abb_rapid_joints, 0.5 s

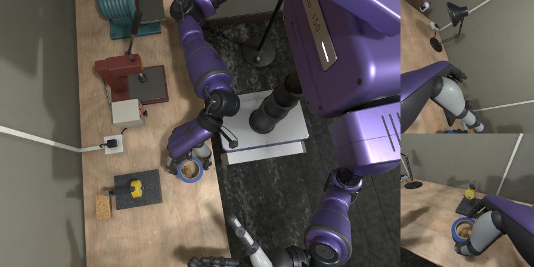R joints 66 -2 -82 105 24 -85 108, 582 322 998, -1 50 -87, 100 1 0, 70, tips 27 17 218, 26 148 219, 11 79 110, -17 74 98, -39 73 89. L joints -16 13 54 139 77 -59 77, 538 579 1212, 71 -70 12, -70 -66 28, 168, tips 26 19 216, 37 -182 218, 7 -183 219, -22 -184 213, -49 -181 180. Torso joints 521. Camera 551 392 1947, -4 -22 -98, -99 16 0
T_ROB_R: MoveAbsJ [65.8,-2.2,-81.6,104.9,24.1,-84.8,107.7], vmax, fine, tool0;
T_ROB_R: g_MoveTo 70.4;
T_ROB_R: Set_thumb [27.0,16.5,217.7];
T_ROB_R: Set_index [26.1,147.8,219.4];
T_ROB_R: Set_middle [10.9,78.6,109.7];
T_ROB_R: Set_ring [-17.2,74.3,98.2];
T_ROB_R: Set_little [-38.5,72.9,89.1];
T_ROB_L: MoveAbsJ [-15.9,13.2,53.7,139.3,77.1,-58.5,76.5], vmax, fine, tool0;
T_ROB_L: g_MoveTo 168.0;
T_ROB_L: Set_thumb [26.2,18.5,216.2];
T_ROB_L: Set_index [36.9,-182.4,218.3];
T_ROB_L: Set_middle [7.0,-182.9,219.3];
T_ROB_L: Set_ring [-21.9,-184.0,212.8];
T_ROB_L: Set_little [-49.1,-180.8,180.0];
Set_torso [520.7];

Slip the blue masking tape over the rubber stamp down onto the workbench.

T_ROB_R: MoveAbsJ [63.3,-1.3,-85.4,100.8,20.7,-78.5,108.5], vmax, fine, tool0;
T_ROB_R: g_MoveTo 55.1;
T_ROB_R: Set_thumb [25.9,40.5,215.7];
T_ROB_R: Set_index [28.4,124.1,217.5];
T_ROB_R: Set_middle [10.9,77.9,110.4];
T_ROB_R: Set_ring [-17.5,74.7,97.7];
T_ROB_R: Set_little [-37.4,72.1,89.5];
T_ROB_L: MoveAbsJ [-15.9,13.2,53.7,139.2,77.2,-58.5,76.4], vmax, fine, tool0;
